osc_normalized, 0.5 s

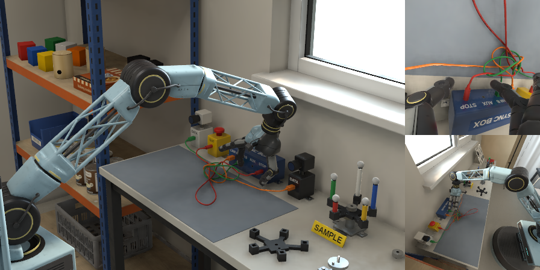R 850 -172 793, -2 36 -93, -3 93 36, 80, tips 0 -52 176, 30 124 157, 0 50 178, -30 124 157. Camera -643 -1431 1688, 66 66 -37, 71 -71 0

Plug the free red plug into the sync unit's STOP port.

[-0.175, 0.127, 0.421, -0.047, -0.157, -0.015, -0.06, 0.000, -0.006, -0.001, 0.000, 0.000, 0.000, 0.000, 0.000, 0.000, 0.000, 0.000, 0.000]
